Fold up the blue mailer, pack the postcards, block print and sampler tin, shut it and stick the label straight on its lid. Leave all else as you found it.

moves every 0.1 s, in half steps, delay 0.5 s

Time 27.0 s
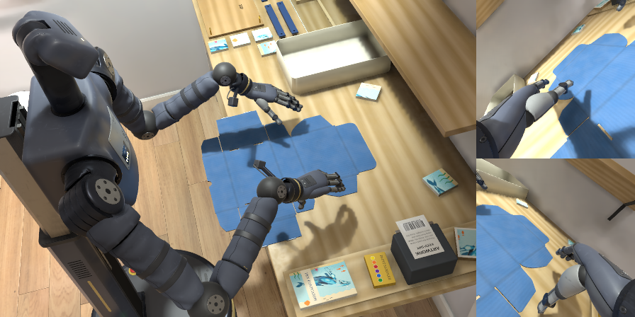C549 R517795469521596520584472547096t516488623i521606624m504606625r487607622l472604602e448765377 L488798552511599500401511499041t574413584i526361602m504354610r483362605l464383593e387786543

Ri502500500m502500500r501440477l505454502 Lt501500500
Rr502443452l507438477 Lt500499499l500499499
Rr505469448l506455454 Lt501500499l500500499
Rr502494470l504484459 Lt499499499l500500499
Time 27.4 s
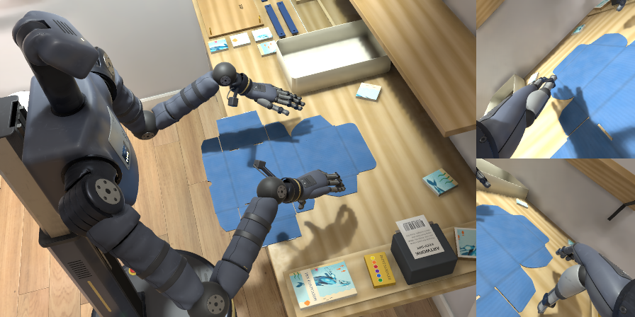C549 R517795469521596520584472547096t516488623i521606624m504606625r487607622l472604602e448765377 L488798552511599500401511499030t556397576i527357597m505347602r482355598l461382591e387786543

Rr500500490l501499481 Ll500500499
Rr500500498l501500497 Ll499497496
Rr500500498l501500497 Ll499496495
Rl500501497
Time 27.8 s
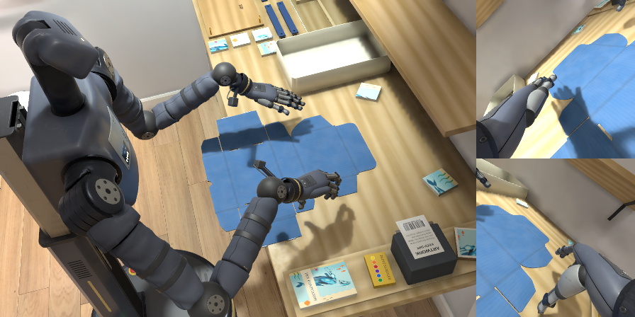C549 R517795469521596520584472547096t516488623i523605624m506606625r489546598l474555602e448765377 L488798552511599500401511499030t557397575i527357597m504347602r482355598l461379588e387786543

R504500501503502502500 L490506493500502497500
R513498499508502506500 L477514481499506494500
R524498500516504512500 L457526464498510489500
R534498500524506515500 L439538448497514483500
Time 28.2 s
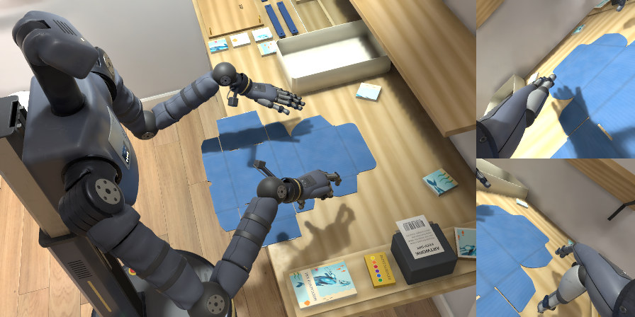C549 R517795469521596520584472547096t516488623i523606624m506606625r490540567l479538563e448765377 L488798552511599500401511499029t556396574i527357597m504347602r482355598l461381590e387786543

R539498501527506517500 L427546440497516480500
R542498503529506518500 L426546439495518479500
R544498504529506518500 L426546439495518479500e384482476
R542500503529508518500 L427548440497518480500e390472485
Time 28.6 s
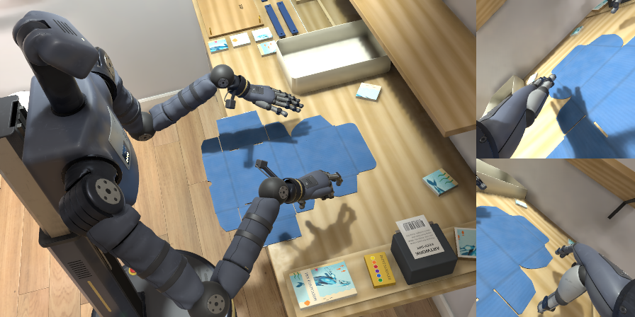C549 R518795469519596522585473545096t516488623i523606624m506606625r490540566l479539560e448765377 L486800550513599500401513501029t556396574i527357597m504347602r482355598l461380589e383787542

R542498500529508518500 L429546441497518480500e402464503
R543498502529508518500 L433544447498516482500e418458525
R542500503529506518500 L449538458498512486500e444464534
R542500503527506517500 L469530475497508490500e472474532
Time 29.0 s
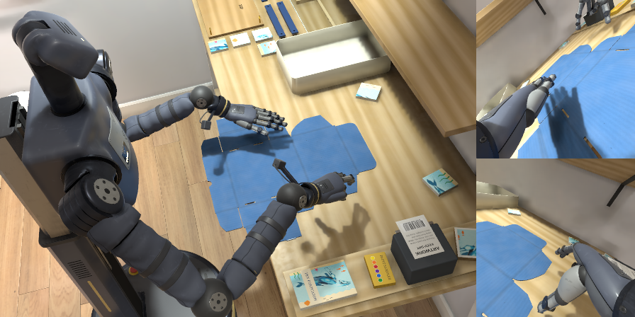C549 R526795470508591540590476536096t516488623i523606624m506606625r490540566l479539560e451764379 L471809538527596495405527512029t556396574i527357597m504347602r482355598l461380589e359787536

R543502502527508517500 L487530488e493486527
R542500503529508518500 L495532494498502499500e504494522
R540502502529508518500 L501526498501502496500
R539500504527508517500 L504514501503502490500
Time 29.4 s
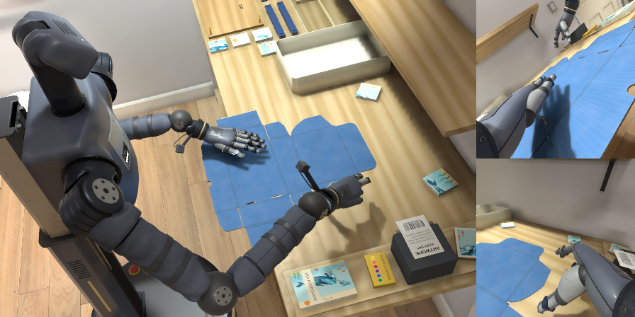C549 R535794471498581558595483527096t516488623i523606624m506606625r490540566l479539560e454762382 L456818525540591489412541523029t556396574i527357597m504347602r482355598l461380589e338780536

R532500503522506514500 L507506500503500485500
R522502504516504512500 L507508500503500482500t500501500
R512502501508502506500 L507508500503500482500
L508508503504500484500
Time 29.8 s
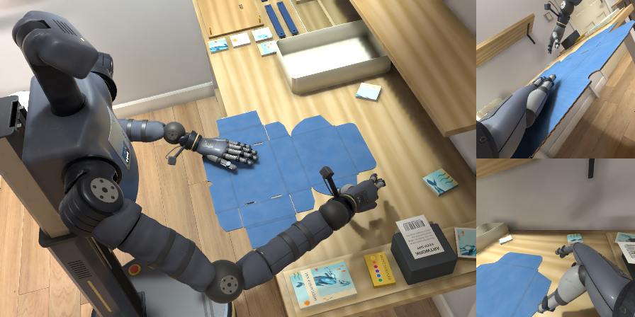C549 R544794473491566574598491519096t516488623i523606624m506606625r490540566l479539560e457761389 L452825521544589487415546526029t556396574i527357597m504347602r482355598l461380589e334776541

L506508502504500484500t502501501l499498496
L506508502504500484500t504501501e539486548
L506508502504500484500l499498496
R502500501 L508508503503500482500t499499500l499498496
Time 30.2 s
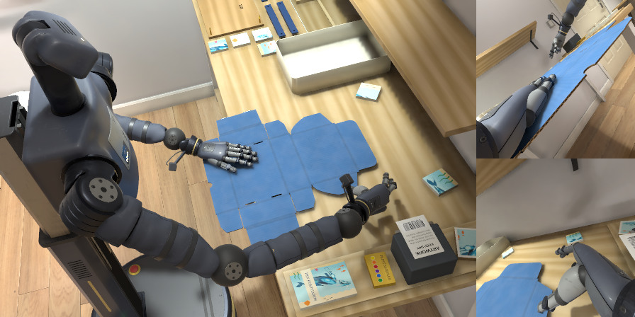C549 R551794474488551585599500514096t516488623i523606624m506606625r490540566l479539560e460760398 L454827521553584488420554528029t555396574i527357597m504347602r482355598l461379588e337773552

L509508501503500482500l499498496
R500500500502500501500 L509506501504500484500l499498495
R500500500 L509506501504502484500t497499501l499498495
L509506501503502485500t499500501l500500499
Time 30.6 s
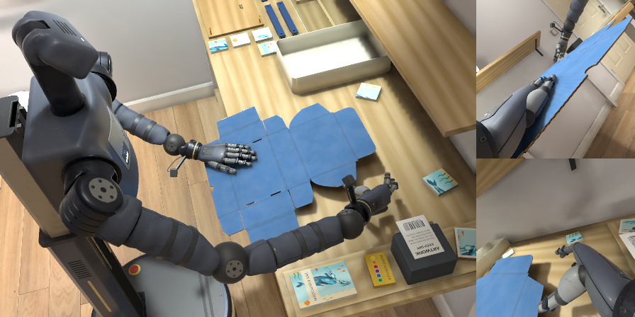C549 R551793474488550586599500514096t516488623i523606624m506606625r490540566l479539560e460760399 L456828522563577491428563529030t557397574i527357597m504347602r482355598l461379587e345769565

L507504500501500491500l500501500
Ll500501501
Ll500498498
hold
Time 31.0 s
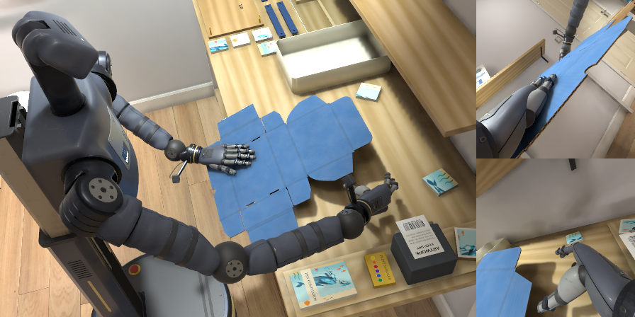C549 R552793474488550586599500514096t516488623i523606624m506606625r490540566l479539560e460760399 L457829523573568494436571531030t557396574i527356596m504347602r482355598l460378587e350769567

Ll499498497
Lr500499499l499498497
R499500504
R496500519 Lr500501500l500499499
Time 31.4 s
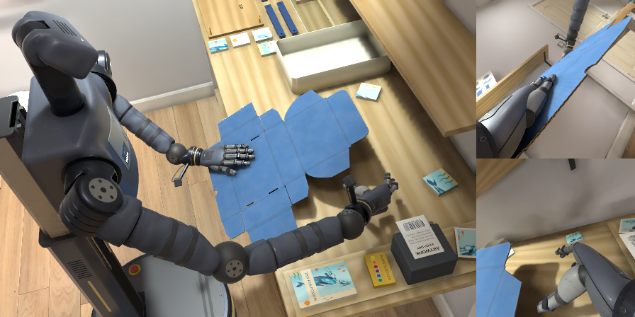C549 R551793474488550586599500514096t516488623i523606624m506606625r490540566l479539560e460760399 L459829523578563495442575532030t556396574i527356597m504347602r482355597l461379588e352770567

R492500536 Lr500500499l500499498
R489500549 Lt500501500m501500501r500501500
R489502553 L501502498
R489500549 L500502497500500507500l500499499
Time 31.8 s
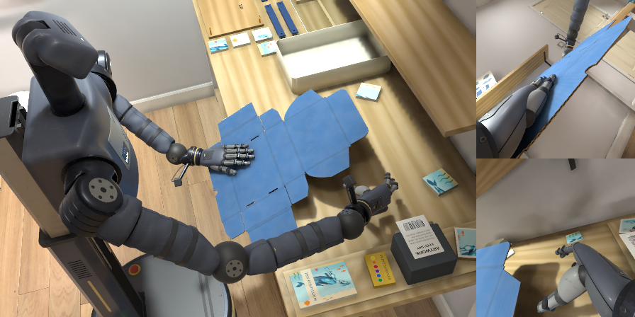C549 R552793474488550586599500514096t516488623i523606624m506606625r490540566l479539560e460760399 L459829523578563494442575532030t556396575i527356596m504346601r482354597l460378586e352770567

R492500536 L497502498498500513500t502501500i500501501l500499498
R497500518 L495502496496500516500t504501500m500503503
L495502496496500519500t504501500r500499500l499499498
L495502496496500519500i499501501m499502502
